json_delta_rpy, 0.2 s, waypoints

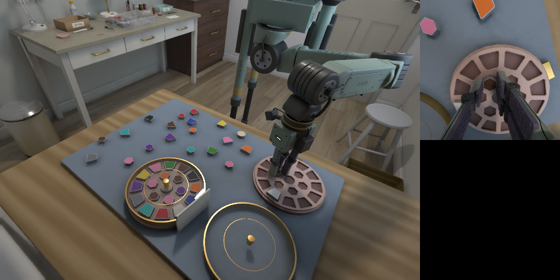R 627 177 830, 0 0 -100, -84 54 0, 21. Base. Camera 1068 176 1257, -68 -32 -66, -47 88 7

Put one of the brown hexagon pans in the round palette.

{"arm": {"position": {"x": 0.1, "y": 0.1, "z": -3.7}, "grip": 0.13}, "base": {"forward": -0.1, "left": 0.2, "turn_left": 0.0}}
